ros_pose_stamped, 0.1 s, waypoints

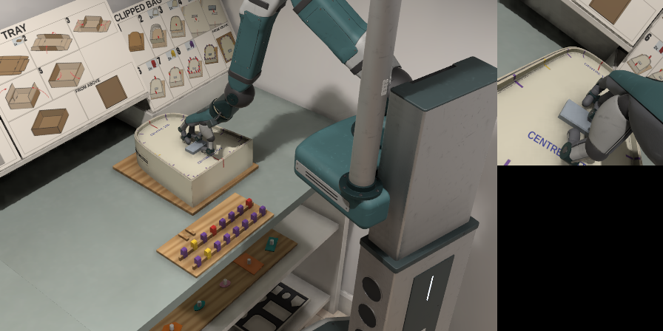R 488 244 888, -4 16 -99, 97 25 0, 26, tips 16 18 106, 16 76 108, 6 43 74. Base. Camera -830 993 1979, 65 -46 -60, -57 -82 1
pose: {position: {x: 0.4882, y: 0.2437, z: 0.8881}, orientation: {x: -0.609, y: -0.789, z: -0.052, w: 0.064}}
gripper: {position: 0.0261}
thumb: {thumb_x: 0.0162, thumb_y: 0.0185, thumb_z: 0.1063}
index: {index_x: 0.0163, index_y: 0.0757, index_z: 0.1076}
middle: {middle_x: 0.0063, middle_y: 0.0435, middle_z: 0.0739}
base: {forward: 0.0000, left: 0.0000, turn_left: 0.000}

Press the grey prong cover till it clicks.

pose: {position: {x: 0.4884, y: 0.2439, z: 0.9148}, orientation: {x: -0.609, y: -0.789, z: -0.052, w: 0.063}}
thumb: {thumb_x: 0.0162, thumb_y: 0.0186, thumb_z: 0.1062}
index: {index_x: 0.0162, index_y: 0.0763, index_z: 0.1075}
middle: {middle_x: 0.0063, middle_y: 0.0437, middle_z: 0.0733}
base: {forward: -0.0006, left: 0.0000, turn_left: 0.000}
